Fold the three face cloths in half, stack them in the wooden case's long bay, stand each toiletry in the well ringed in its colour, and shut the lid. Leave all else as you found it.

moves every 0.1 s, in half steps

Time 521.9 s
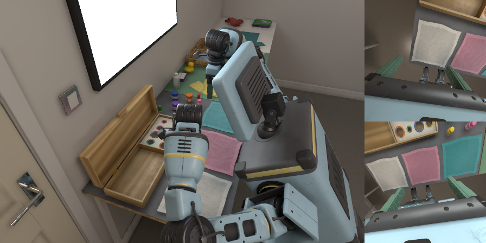C540 R530641466500600500536500593110e576623516 L502661379500600499536501593110e499636308

hold
R499506496500504500500 L500504500500504500500
R498518488500510500493 L500512498500510500493
R495532477500520500500 L499524496500518500500
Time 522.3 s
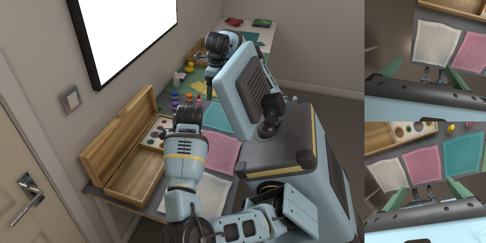C540 R529643465500600500541500591103e576623516 L502663378500600499541501591103e499636308

R492544469500528500495e480512498 L497532494500528500492
R490550465500530500500e474516497 L497536494500532500500
R491552463500532500496e478512495 L499536494500532500496
R493550463500532500500e475514493 L499536494500532500500
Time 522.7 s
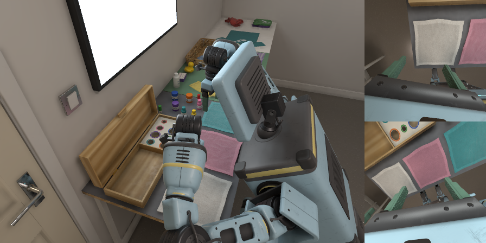C540 R527654457500600501561500579094e571625515 L502671377500600499561500579094e498642306

R493550463500532500495e468520494 L499538494500532500495
R491550463498532500500 L497538494500530500500
R491552463498532500495 L497538494500530500496
R493552463500532500500e473512487 L499536494500532500500
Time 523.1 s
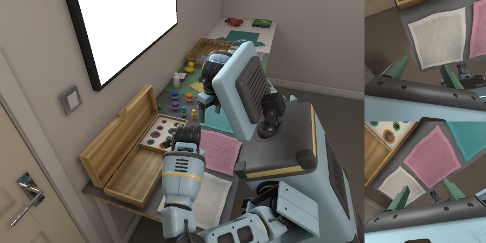C540 R526665449500600500578500562084e566628513 L502679376500600499578500563085e496647303

R493550463500532500495e466522486 L499536494500532500495
R490550465500532500500 L499536494500532500500
R490552465500532500496 L497538494500532500496
R491552463500532500500e470516482 L499536494500532500500
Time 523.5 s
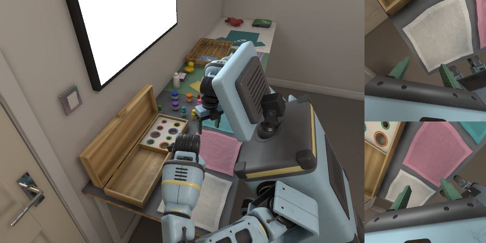C540 R524677441500600501591499542075e559632509 L501687374500600499591500542076e496653301

R491550463500532500495e462528481 L499536494500530500495
R491550463500532500500 L497538494500530500500
R491550463500532502496 L497538494500532500495
R493552463500532502500 L499536492502532502500e506518485
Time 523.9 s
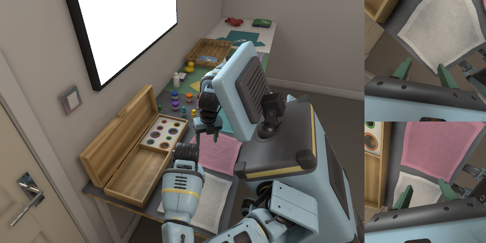C540 R522688433500600501598500519066e552636504 L501695373500600499598500519066e496658299

R493552463498532500495 L499536494502532502496e506516485
R493552463498532500500 L499538494500532500500
R491550463500532500496 L499538494498532500495
R490550465500530500500 L499538494500530500500
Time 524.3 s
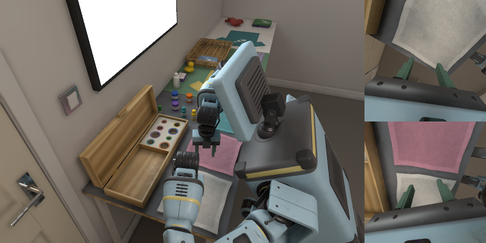C540 R520699424500600500600500495057e546638498 L501703371500600499600500495057e497662297

R490550465500530500495 L497536494500530500495
R491552463500532500500 L497536494500532500500
R493552463500532500500 L499536494500532500500
R492544467500528502500 L499532494500528500500
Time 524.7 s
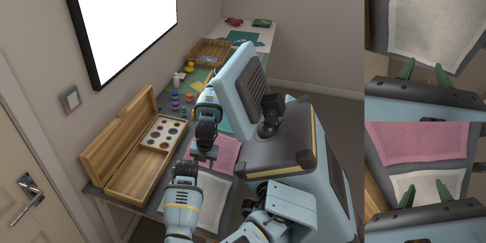C540 R518710417500600500596500472052e541641490 L500711370500600500596500472052e497667294

R495532475500522500500 L499524496500520500500
R496520485500514500500e494498483 L498516498500512500500
R499508496500504500497e499496494 L500506500500506500497
R500500500 L502500500500502500497
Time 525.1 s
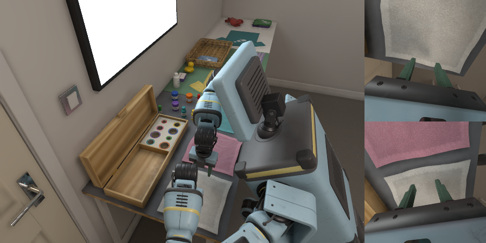C540 R517714414500600501593500464049e539642486 L500713370500600500593500464049e498669293

L500500500
hold
hold
hold
R502512502 L502510502
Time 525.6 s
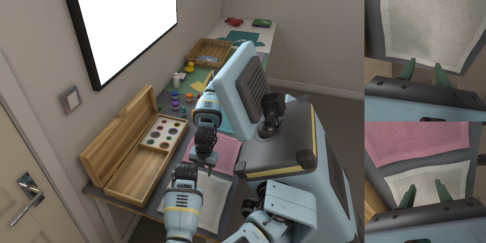C540 R517714414500600500593500464049e539642486 L500714370500600500593500464049e498669293

R504524502 L506524503
R503534504 L506534503
R503538504 L506538503
R504532502 L504532502
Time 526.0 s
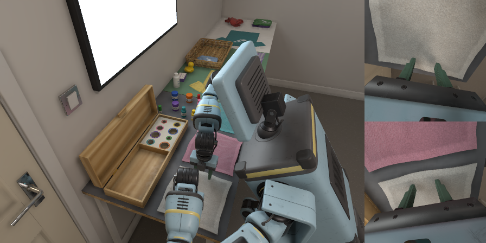C540 R518720415500600500593500464049e537645486 L501720370500600500593500464049e498672294

R502522500 L502522502
R500514500 L500514500e500500498
R500512500 L500510500e500498498
L500506500e500502498
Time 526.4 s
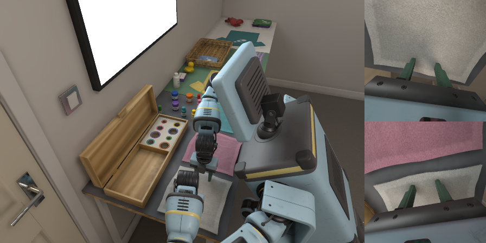C540 R518724415500600500593500464049e537647486 L502724370500600500593500464049e498673294

hold
L500502500
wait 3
R500504500 L500502500
R500504500500502500494 L500504500500498500495
hold
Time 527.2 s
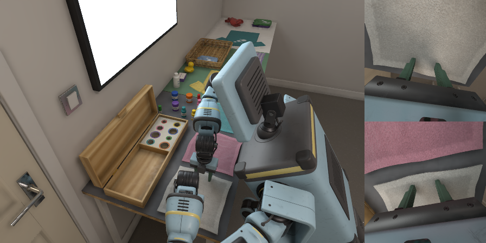C540 R518724415500600500593500464046e537647486 L502724370500600500593500464044e498673294

hold
hold
R500502500500498500493 L500502500500500500493
hold
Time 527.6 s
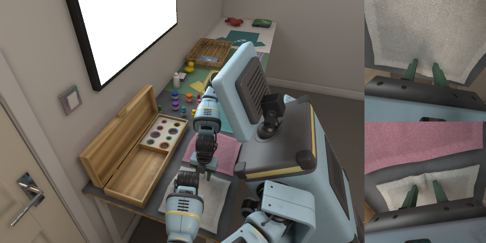C540 R518724415500600500593500464037e537647486 L502724370500600500594500465037e498673294

hold
R500504500500500500495 L500502500500502500494
hold
hold
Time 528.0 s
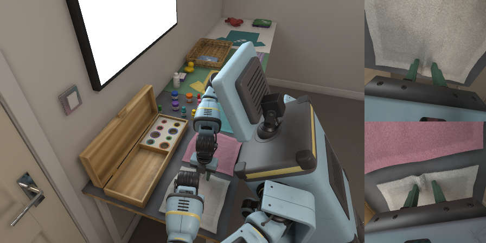C540 R518724415500600500593500464033e537647486 L502724370500600500593500464032e498673294

R500502500500500500493 L498502500500500500494
hold
R500502502500500500493 L500502500500500500493
hold
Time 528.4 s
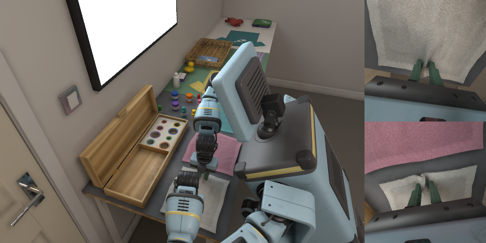C540 R518724415500600500593500464019e537647486 L502724370500600500593500464019e498673294

hold
R500504500500500500494 L498502500500500500494
hold
hold
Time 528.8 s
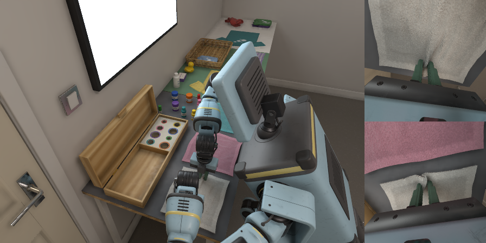C540 R518724415499600500593501464014e537647486 L502724370500600500593500464014e498673294

R500502500500500498493 L500502500500500500493
R500502500500500498493e500496498 L500502500500500500493
Re500496498
hold
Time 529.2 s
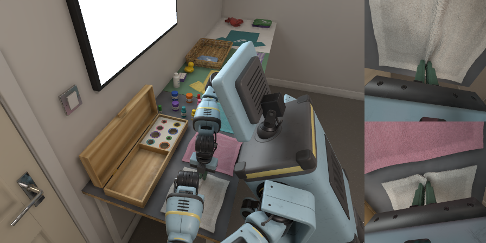C540 R518724415500600500593500464006e537647486 L502724370500600500593500464005e498673294

hold
R502504500500500500500
hold
hold
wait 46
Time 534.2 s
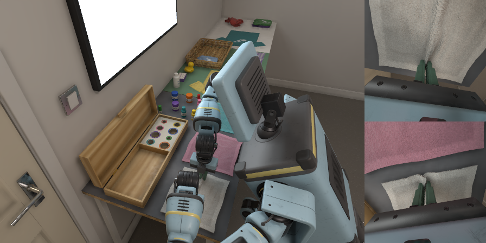C540 R518724415500600500593500464006e537647486 L502724370500600500593500464005e498673294

R502492500 L500492500
R502480500 L500480500
R502466500 L502464500
R502454500 L502454498
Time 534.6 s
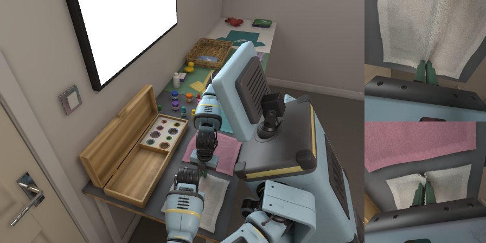C540 R518719415500600500593500464006e538645487 L502719370500600500593500464005e498671294

R504450500 L504450499
R506450499 L506450499
R508450497498500498500 L508450497498500498500
R513450494499500494500e512476503 L513448496499500494500e502472502
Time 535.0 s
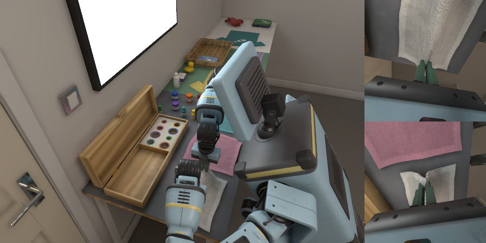C540 R520708414501600499593499464006e540640488 L503708370501600499593499464005e497667294

R517450494497500490500e510478499 L517450492497500492500
R521450491496500487500 L523450491495500489500
R525456491496500487500 L528456489494500487500
R530462490496500487500 L530462490494500485500
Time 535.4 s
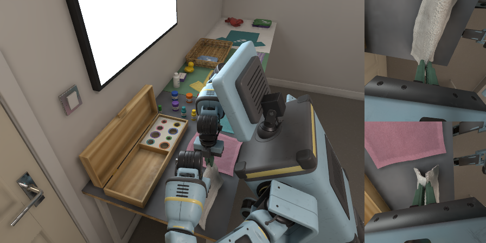C540 R525698412510599496593490464006e542636488 L508698368509599496593490464005e498662295

R534470488494500483500 L532472488494500483500
R536476486492500481500 L536478486494500481500
R542480483493500479500 L544482483493500479500
R549484480493500479500 L549484480491500479500
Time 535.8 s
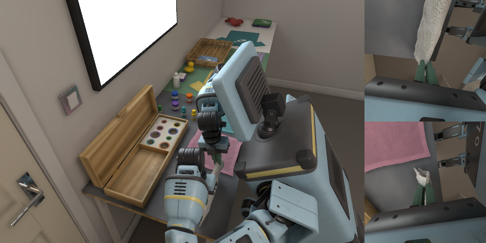C540 R532693410522597492591477465005e542637488 L516693365521597492591477465005e498660295

R544490483492500481500 L544488483492500481500
R534494488494500485500 L534494488496500485500
R517498494497500492500 L517498494497500492500
R506500497
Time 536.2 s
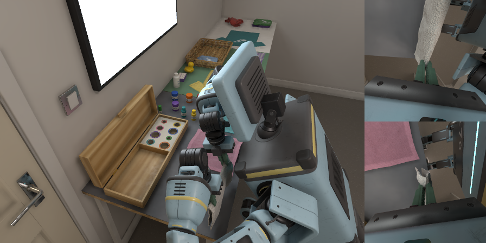C540 R539691407532594488588466466005e541640488 L523692362531594488588466466005e498660295

L500500500
hold
hold
hold
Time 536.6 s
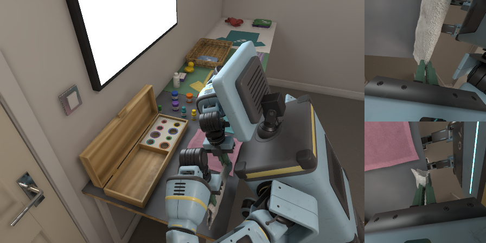C540 R539691407532594488588466466005e541640488 L523692362532594488588466466005e498660295

hold
hold
hold
hold
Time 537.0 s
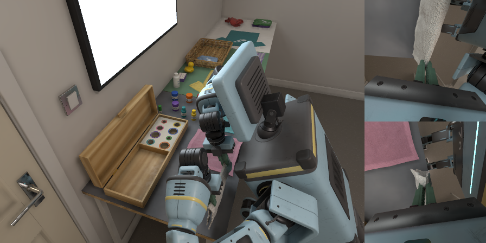C540 R539691407532594488588466466005e541640488 L523692362532594488588466466005e498660295

hold
hold
R498508500500500498500 L500508500500500498500e502500496
R498514502499500496500 L498516502499500496500e500502500
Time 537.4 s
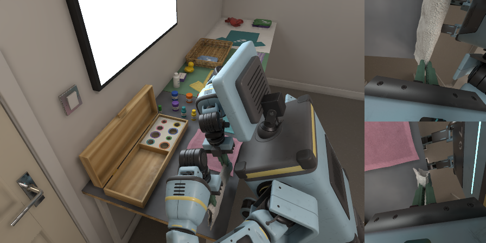C540 R539692407533594488587465466005e540640488 L523693362532594488588465466005e498660295

R494520503497500496500 L492520503499500496500
R489524505497500496500 L487522504497500494500
R483522506499500494500 L483522506497500494500
R479518507499500494500 L479518507497500494500
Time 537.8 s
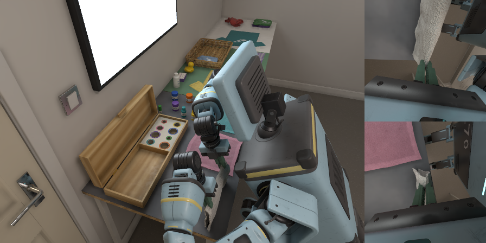C540 R537697408536592486586462467005e539644489 L520697363536592486586461467005e497663296

R475516509497500494500 L477516509499500494500
R474516511497500494500 L475516509499500494500
R477516509499500494500e496512500 L477518509497500494500
R479518507499500494500 L479520507497500496500
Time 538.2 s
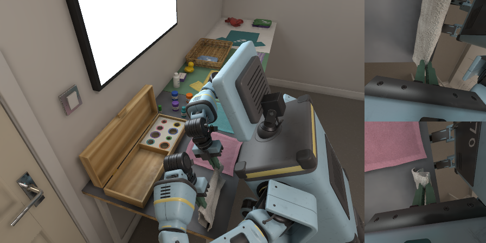C540 R531701410541590485584456468005e538649490 L515701365541590484584456468005e495666298

R479518507497500494500 L479520507499500496500
R479520507 L479518507499500496500
R479522507499500496500 L479520507499500496500
R479522507499500494500 L479522507499500496500
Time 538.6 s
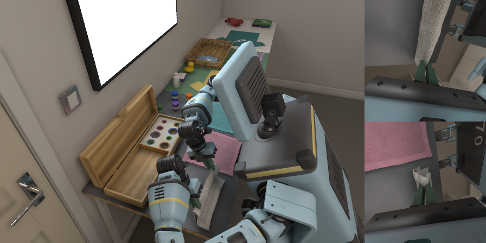C540 R527705412544588483582452468005e536653490 L510705367544588483582453468005e494668300

R479522507499500494500 L479522507499500494500e495506509
R481520508499500496500 L479522507497500494500
R481520508499500496500 L481520508
R481522508497500496500 L481522508499500496500
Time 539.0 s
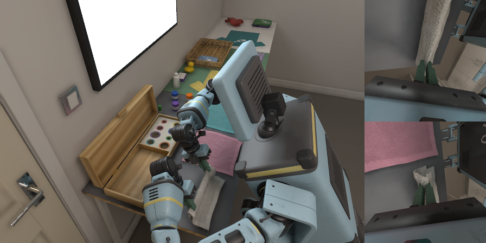C540 R523709413547586482580449469005e535657490 L506709368547586482581449469005e492670303

R479522507497500496500 L479522507499500496500
R479522507499500496500 L479522507499500496500
R481520508499500496500 L481522510499500496500
R481522508499500496500 L481522508499500496500
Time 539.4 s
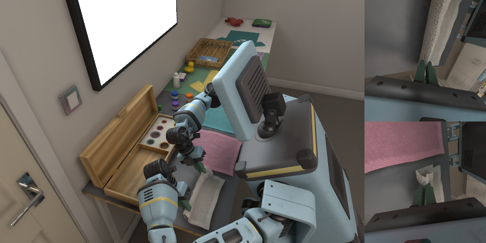C540 R518714415551584480578446470005e534662489 L501715370551584481578446470005e491673306

R479522507 L479520507499500496500e495496511
R479520507499500496500 L479520507e494486513
R479518509 L479518509498500498500e492492517
R479518509 L479518509498500498500
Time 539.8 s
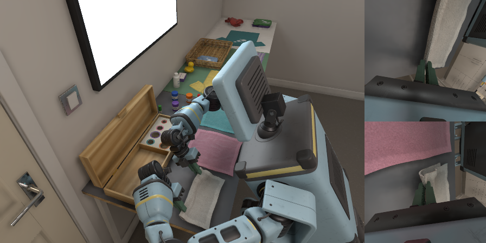C540 R513719417553583480577444471005e533666488 L497719372553582479577443470005e489672309

R481516506500500498500 L481514508
R485510504 L487510504500500498500
L494506501
hold
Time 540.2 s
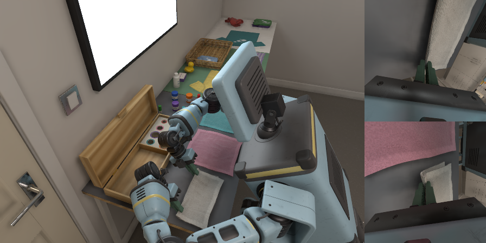C540 R511721418553582480577443471005e532668486 L494721373554582480576443470005e488673311

R500500500
hold
R500500500500500500517 L500500500500500500517
R500498500 L500498500
R498494500500500500515 L498494500500500500519
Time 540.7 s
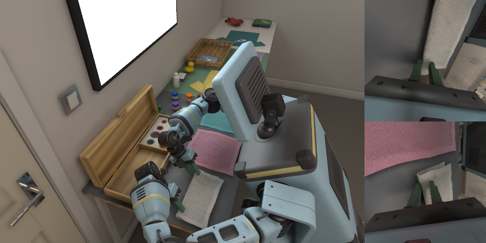C540 R511720418553582480577443470025e532668486 L494721373554582479576443470024e488673311

R494490501 L494490503
R489490505500500500503 L489490505500500500504e497486510
R483486508500500502500 L483484508501500504500e497480510
R477480509503500508508 L477478509503500508508e500478504
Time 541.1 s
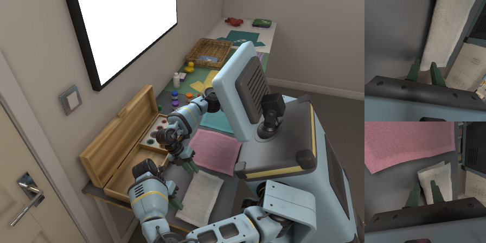C540 R508718419552583480577444470034e532666486 L491718374552583480578444470035e488671312

R475472509506500517500 L475472509506500515500
R477464509509500523509 L477466509509500523509
R487462510511500528500 L487462510511500528500
R495464509511500528500 L495462509511500528500
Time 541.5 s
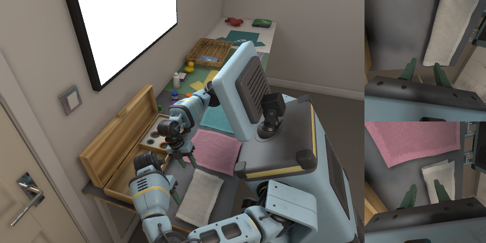C540 R504710421537592486586461467045e534658487 L487710376537592486586461467045e489666311

R499478506506500517500 L499476506506500519500
hold
hold
R500500500500500500500
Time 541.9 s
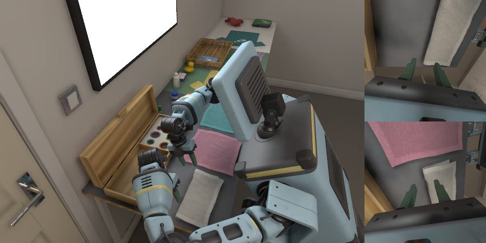C540 R504708422532594488588466466045e535654488 L487708377532594487588466466045e489664310

hold
R502500502 L502500502
R508500515502500502500 L508498515502500502500
R516498532503500506503e520482535 L518498533503500506503
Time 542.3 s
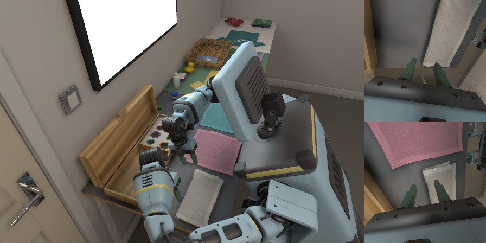C540 R505708424531594488588467466045e536654489 L488708379531595488588467466045e489664310

R528496554505500511500 L530496554505500511500
R538496567504500515500 L538496567504500513500e487484543
R543498574504500515500 L541498574504500515500e485478553
R543498572506500513500 L543500574506500515500
